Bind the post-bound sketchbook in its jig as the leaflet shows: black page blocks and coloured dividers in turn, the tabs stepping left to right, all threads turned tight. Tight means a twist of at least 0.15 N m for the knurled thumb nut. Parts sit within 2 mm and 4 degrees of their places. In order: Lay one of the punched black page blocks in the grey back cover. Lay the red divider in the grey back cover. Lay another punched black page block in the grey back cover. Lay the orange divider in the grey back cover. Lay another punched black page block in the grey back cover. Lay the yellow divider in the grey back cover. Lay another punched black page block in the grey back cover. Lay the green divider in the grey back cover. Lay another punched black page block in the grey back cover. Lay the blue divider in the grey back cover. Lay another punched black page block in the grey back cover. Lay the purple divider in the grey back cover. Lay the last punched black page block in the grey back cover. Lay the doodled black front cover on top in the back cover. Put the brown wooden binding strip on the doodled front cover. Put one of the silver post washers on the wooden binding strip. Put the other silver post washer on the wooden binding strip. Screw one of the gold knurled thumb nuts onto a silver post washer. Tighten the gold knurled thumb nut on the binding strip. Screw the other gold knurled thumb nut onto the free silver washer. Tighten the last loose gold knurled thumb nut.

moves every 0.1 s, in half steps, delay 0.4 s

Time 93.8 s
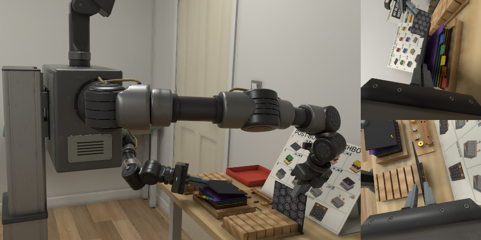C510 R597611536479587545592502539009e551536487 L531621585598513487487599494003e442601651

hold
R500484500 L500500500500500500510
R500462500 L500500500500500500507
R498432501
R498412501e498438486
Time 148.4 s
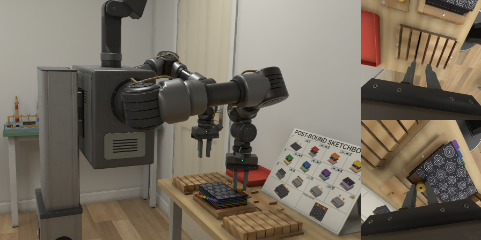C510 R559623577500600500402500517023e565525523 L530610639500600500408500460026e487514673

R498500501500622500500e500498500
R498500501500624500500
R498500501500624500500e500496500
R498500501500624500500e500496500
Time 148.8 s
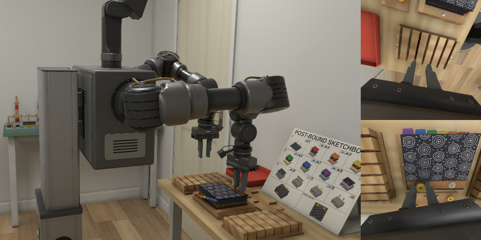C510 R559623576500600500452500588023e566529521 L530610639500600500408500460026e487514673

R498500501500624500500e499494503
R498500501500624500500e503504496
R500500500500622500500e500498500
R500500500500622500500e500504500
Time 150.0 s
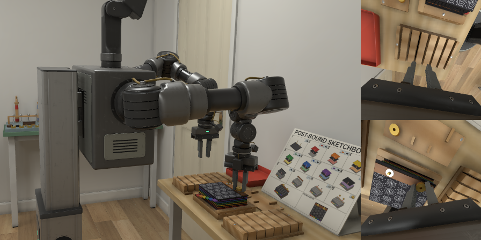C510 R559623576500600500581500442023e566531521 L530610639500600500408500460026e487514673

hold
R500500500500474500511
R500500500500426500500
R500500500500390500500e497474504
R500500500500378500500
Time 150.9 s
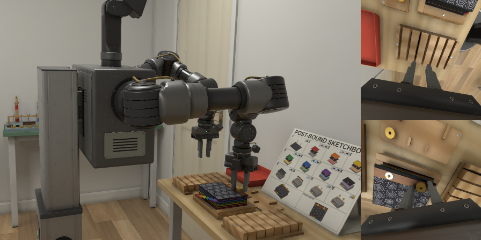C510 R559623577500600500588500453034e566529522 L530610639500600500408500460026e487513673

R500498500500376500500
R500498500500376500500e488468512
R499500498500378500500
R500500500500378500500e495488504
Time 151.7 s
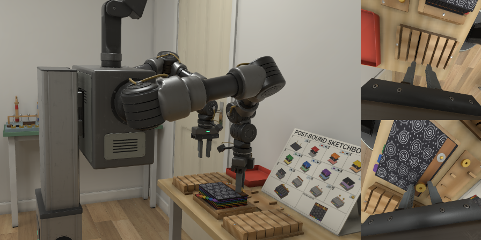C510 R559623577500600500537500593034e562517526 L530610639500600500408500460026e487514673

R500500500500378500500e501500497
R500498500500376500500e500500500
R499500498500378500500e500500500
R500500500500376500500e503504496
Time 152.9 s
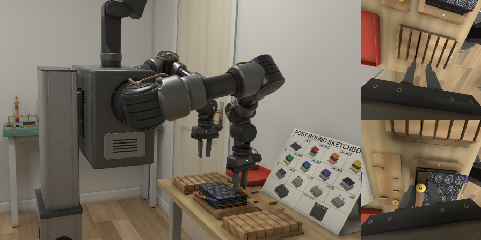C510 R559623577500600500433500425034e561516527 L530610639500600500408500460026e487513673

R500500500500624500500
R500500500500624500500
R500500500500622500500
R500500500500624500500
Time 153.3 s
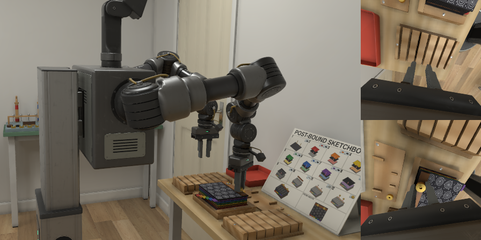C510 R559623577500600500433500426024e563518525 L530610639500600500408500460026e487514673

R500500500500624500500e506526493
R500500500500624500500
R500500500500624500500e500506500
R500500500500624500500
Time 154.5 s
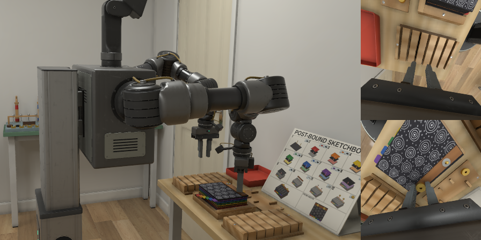C510 R559623576500600500529500596024e566529521 L530610639500600500408500460026e487513673

R500500500500606500500e500504500
R500500500500574500500e501498497
R499500498500540500500
R499500498500518500500e500494500
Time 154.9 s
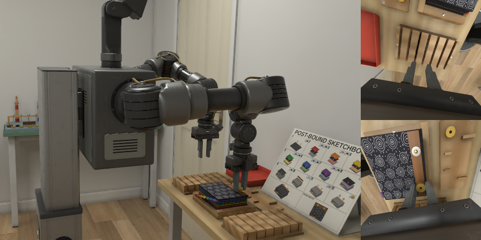C510 R559623576500600500592500538024e566529521 L530610639500600500408500460026e487514673

hold
hold
hold
hold
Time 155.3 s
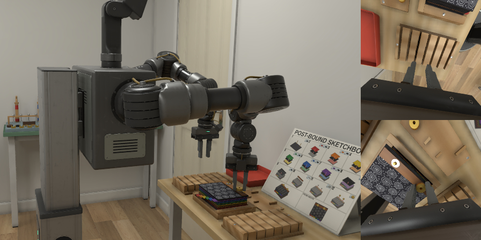C510 R559623577500600500599500483023e566529521 L530610639500600500408500460026e486514673

R500500500498526501500
R500500500498550501500
R500500500500560500500
R500500500502560499500e502506495
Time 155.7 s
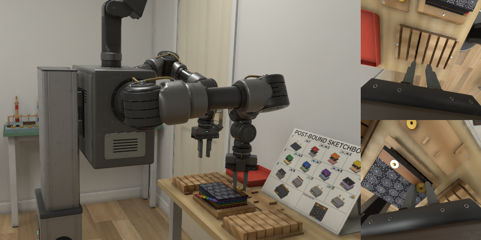C510 R559623577500600500598500481023e566528521 L530610639500600500408500460026e487513673

R499500498500554500500e500492500
R499500498500548500500e500490500
R500500500500536500500
R498500501500522500500
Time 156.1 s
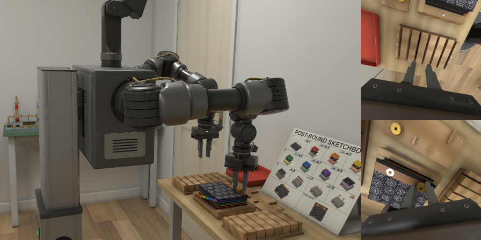C510 R559623577500600500586500449024e566530521 L530610639500600500408500460026e487513673

hold
hold
hold
R498500501500502500510
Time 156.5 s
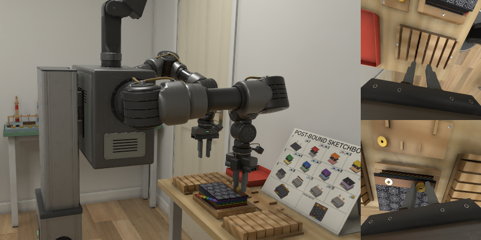C510 R559623576500600500568500427024e566529521 L530610639500600500408500460026e487514673

hold
R500500500
hold
R502500499500474500500
R500500500500428500500e496482506
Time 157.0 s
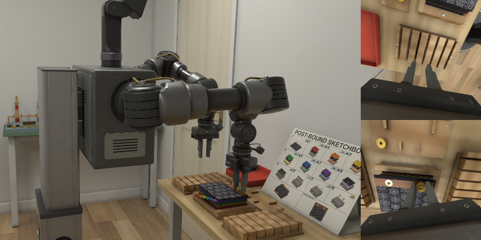C510 R559623576500600500566500425029e566530521 L530610639500600500408500460026e487513673

R498498501501394502500
R498498501500380500500
R500500500500380500500e492468511
R499500498500380500500
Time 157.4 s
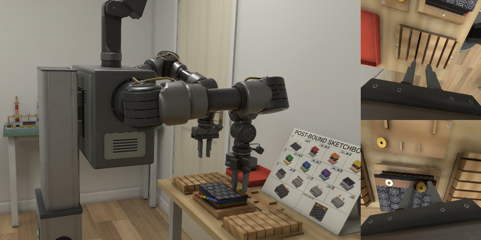C510 R559623576500600500571500429034e566530522 L530610639500600500408500460026e487513673

R502498499500408500480
R500500500500452500500
R500500500
hold
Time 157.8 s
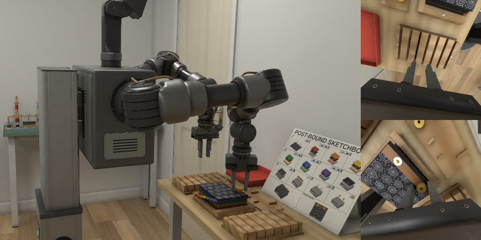C510 R559623577500600500600500504034e564524523 L530610639500600500408500460026e487514673

hold
hold
hold
hold
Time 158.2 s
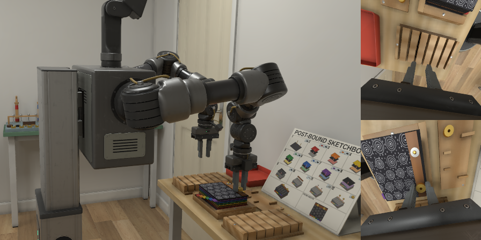C510 R559623577500600500590500544023e564521524 L530610639500600500408500460026e487514673

R500500500500524500500
R500500500500548500500
R500500500500560500500
R499500498500562500500e503510496
R499500498500558500500
R499500498500550500500
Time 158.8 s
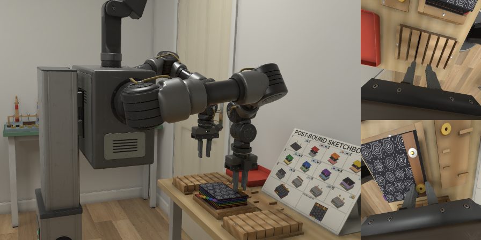C510 R559623577500600500594500535023e564522524 L530610639500600500408500460026e487514673

R500500500500534500500
R498500501500520500500
hold
hold
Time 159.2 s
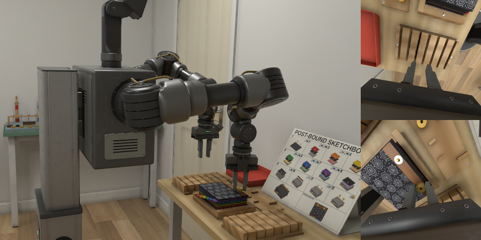C510 R559623577500600500600500498024e565524523 L530610639500600500408500460026e487514673

hold
R500500500501526502500
R500500500501550502500
R499500498500560500500
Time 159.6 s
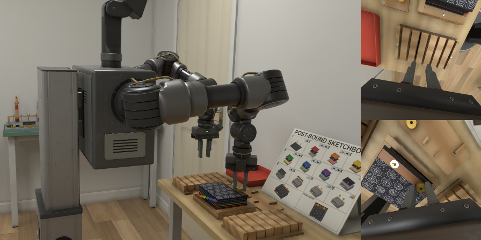C510 R559623577500600500598500481023e565526523 L530610639500600500408500460026e487514673

R497500499500560500500e500506500
R498500501500556500500
R498500501500548500500
R498500501500534500500
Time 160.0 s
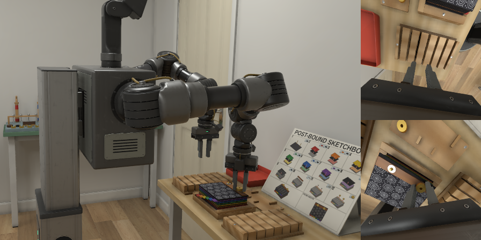C510 R559623577500600500592500460024e565527522 L530610639500600500408500460026e487514673

R498500501500522500500
hold
hold
hold
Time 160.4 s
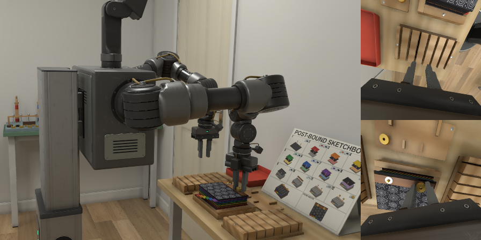C510 R559623576500600500571500429024e566529521 L530610639500600500408500460026e486514673

R498500501501502502510
hold
hold
hold
hold
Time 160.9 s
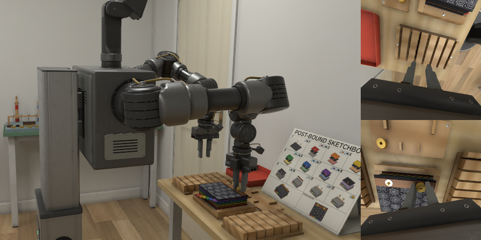C510 R559623576500600500566500425023e566529521 L530610639500600500408500460026e486514673

R502500499
L506502495500496500508
L520506486500490500500
L541514474500480500500
L563522459500468500500
R502496499 L577526448500460500500
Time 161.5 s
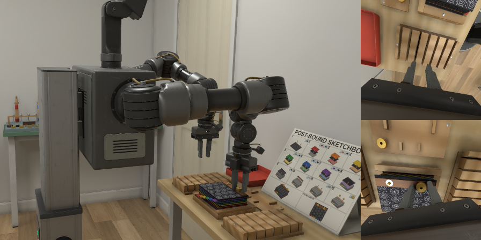C510 R559623577499600500566500425034e566530521 L530610639500600500408500460026e486514673

R501488497500498500500 L586528444502456499500
R504478489500492500500 L587532441502454499500
R508470474500480500500 L587534441499452498500e563540409
R518468449500460500500 L579540443499454498500
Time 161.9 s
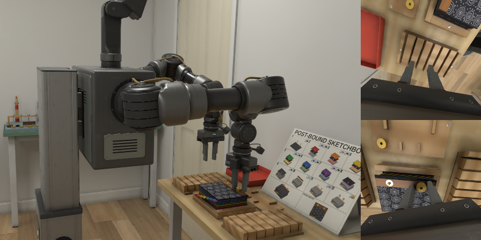C510 R559623577500600500566500425034e566530521 L536612635500600500413500451034e494517667

R529474425500442500500 L569546445501456497500
R536480408500428500500 L553548453502462499500
R538480403500422500500 L536538468502474499500
R538480398500418500500e508464404 L518526483499484498500
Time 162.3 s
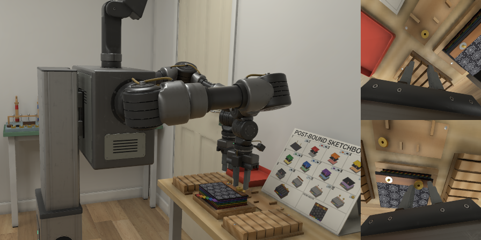C510 R559620575500600500569500427034e567526518 L554618624499600500433499426034e508525650

R536482399500418500500
R535482404500424500500 L500502500
R530486418500434500500 L500498500502500499500
R526490437497450499500
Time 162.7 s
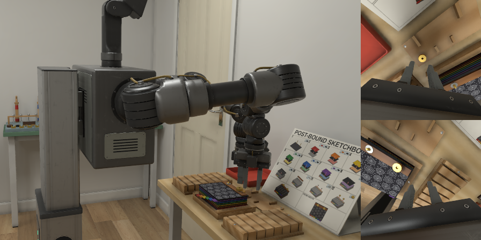C510 R567614556500600500596500471034e571520501 L568628613499600500459500409034e515535634

R515494462497468499500
R508496483500484500500
hold
hold
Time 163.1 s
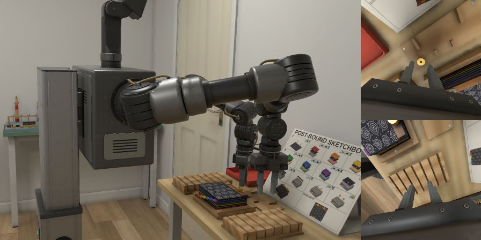C510 R574611538500600501598500520034e571514481 L568630612500600499462500407034e516537633

L500500500
hold
L500502500
L500514500
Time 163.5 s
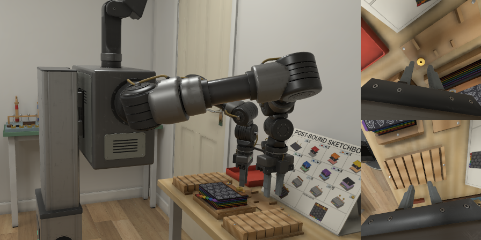C510 R577610531500600501592500540034e570513476 L569630612500600500462500407034e516537632

L500526500
L498534501
L500536500498500501500
L500526500
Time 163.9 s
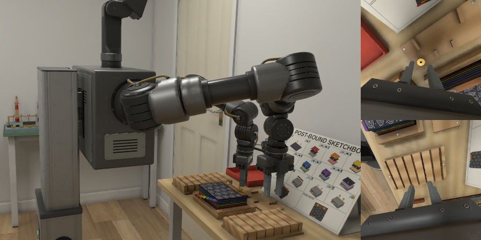C510 R577610531500600501592500540034e570513476 L569630612500600500462500407034e516537632

L499516498
L499506498
hold
hold
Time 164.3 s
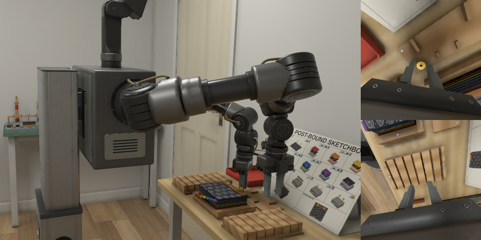C510 R577610531500600500592500540034e570513476 L569636612500600500462500407034e516542631

L500500500500500500480
hold
hold
hold
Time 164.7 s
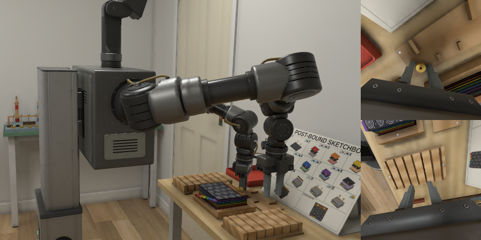C510 R577610531500600500592500540034e570513476 L569639612500600499462499407034e516543630

hold
hold
L498492501
L498482501
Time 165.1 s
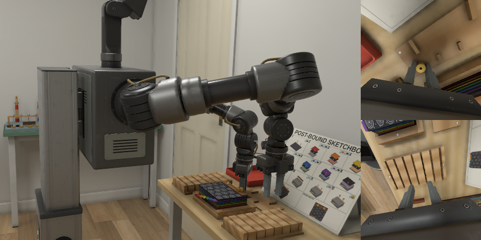C510 R577610531500600500592500540034e570513476 L569639612500600499462499407023e516543630

L496462495500492500500
L490446489500482500500
R499498498 L481432478500470500500e494450520
L471426467500460500500e492440517
L458438453501456502500e494444511
L452458445500454500500e495456504
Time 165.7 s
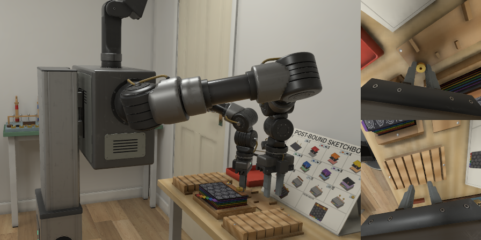C510 R577610531500600500592500540034e570513476 L568636612500600499463499407023e516541632

L453480447499462503500
L463494458499472503500
L476502473498484501500
L490502489500492500500
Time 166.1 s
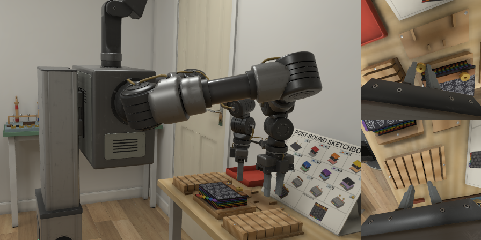C510 R577610531500600500592500540034e570513476 L564622606501600500486500401023e514530636

L498500496
hold
hold
hold
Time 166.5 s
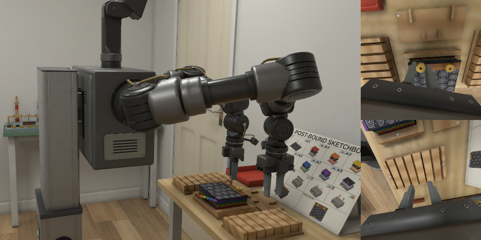C510 R577610531500600501592500540034e570513476 L555618596500600500511500401023e514528636

hold
L493500499
L486502498
L483504497
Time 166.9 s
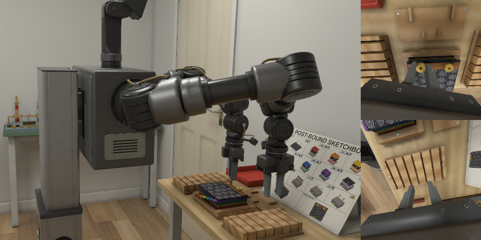C510 R577610531500600501592500540034e570513476 L555619595500600500513500401023e514528636

L483508497
L490512498
L496514500
L501512502
L500510500
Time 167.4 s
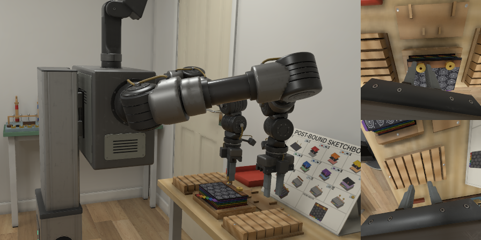C510 R577610531500600500592500540034e570513476 L553619595500600500513500401023e514528637

hold
hold
L499502498500548500500e501486497
L499502498499598498500
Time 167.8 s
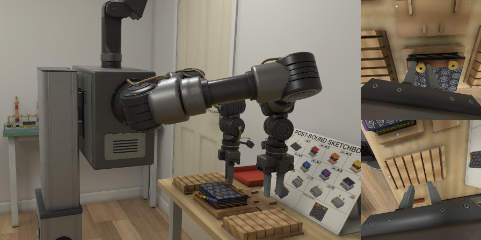C510 R577610531500600500592500540034e570513476 L551622595500600500513500401023e514530637

L499502498499622498500
L499502498500622500500e501472488
L497502499500622500500
L497502499500622500500e501468484
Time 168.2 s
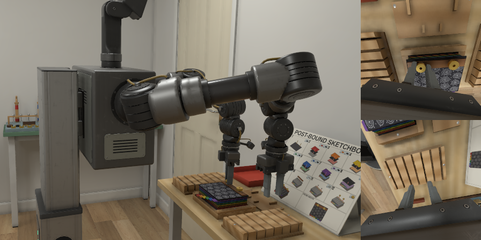C510 R577610531500600500592500540034e570513476 L551622595500600500501500400023e514530637

L497502499500620500500
L497502499500620500500
L498502501502622499500e501468478
L498502501501622497500e500476482
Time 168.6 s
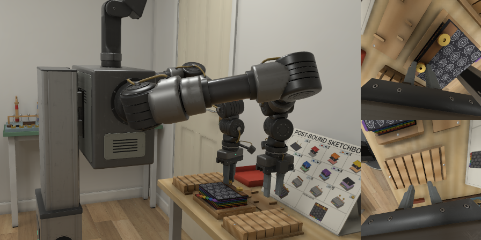C510 R577610531500600500592500540034e570513476 L551622595500600499423500436023e514524635

L498502501499620498500e499488494
L498502501500622500500e500500500
L498502501500622500500e500502500
L500502500500620500500e500500500
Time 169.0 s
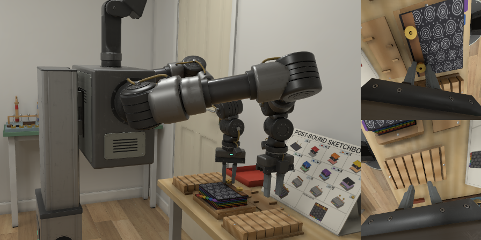C510 R577610531500600500592500540034e570513476 L551622595500600499400500508023e514517631

L500500500499620498500e500504504
L500500500499620498500e500504504
L500500500499622498500e500500500
L500500500499622498500e500500500
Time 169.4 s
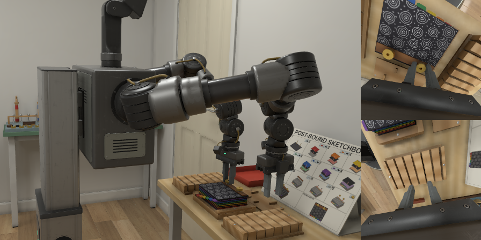C510 R577610531500600500592500540034e570513476 L551622595500600500452500588023e514516630

L500500500499620498500e500500500
L500500500500622500500e500500500
L500500500500622500500e500500500
L500500500500620500500e500500500
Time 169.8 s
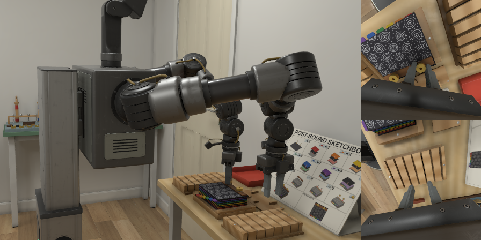C510 R577610531500600500592500540034e570513476 L551622595500600500538500593023e514516630

L500500500499620498500e500500500
L500500500499620498500
L500500500499622498500
L499500498500614500500
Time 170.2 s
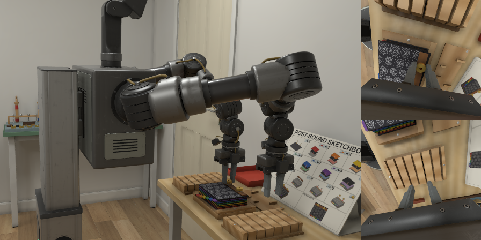C510 R577610531500600500592500540034e570513476 L551622595500600500592500540023e514516630

L499500498500572500500
L499500498500528500500
hold
hold
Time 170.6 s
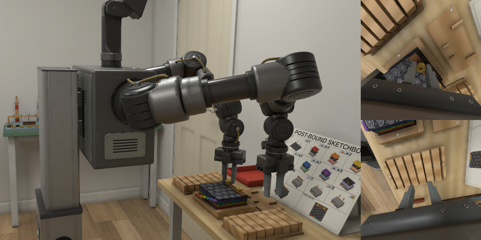C510 R577610531500600500592500540034e570513476 L551622595500600499584500445023e514513628

L500500500500450500511
L500500500500400500500
L500500500500380500500
L498500501500376500500
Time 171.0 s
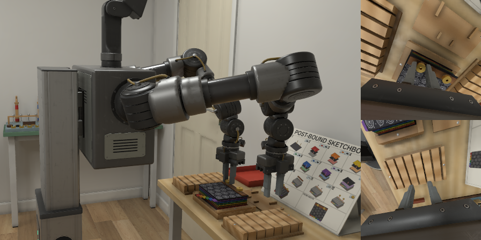C510 R577610531500600500592500540034e570513476 L551622595500600500562500421023e514511626

L498500501500376500500
L500500500501376502500
L500500500501378502500
L500500500500378500500
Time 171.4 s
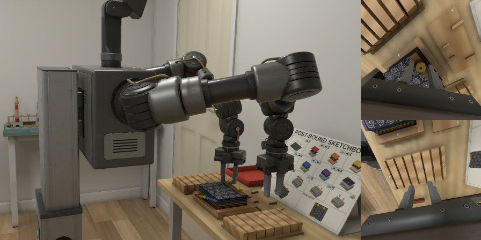C510 R577610531500600501592500540034e570513476 L551622595500600499594500466034e514515629

L498500501500378500500
L498500501500378500500e499526512
L500500500500376500500
L499500498501376502500e501520502
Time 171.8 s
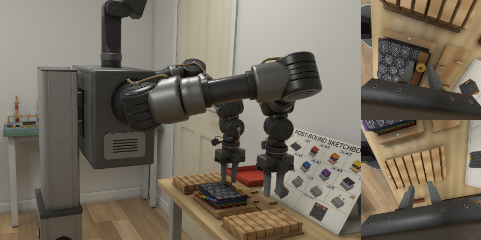C510 R577610531500600501592500540034e570513476 L551622595500600500585500553034e514522634

L499500498501378502500e501510502
L500500500500378500500e500498500
L500500500500378500500e499498503
L500500500500378500500e500496500
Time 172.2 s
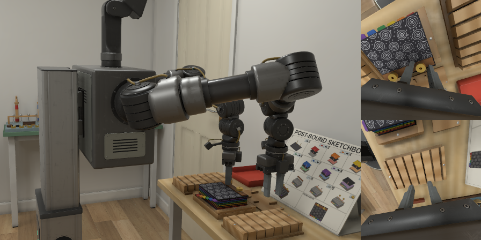C510 R577610531500600500592500540034e570513476 L551622595501600499511500599034e514528637

L500500500501376502500e501498497
L502498499501378502500e502496495
L500500500500376500500e500504500
L500500500500376500500e500500500
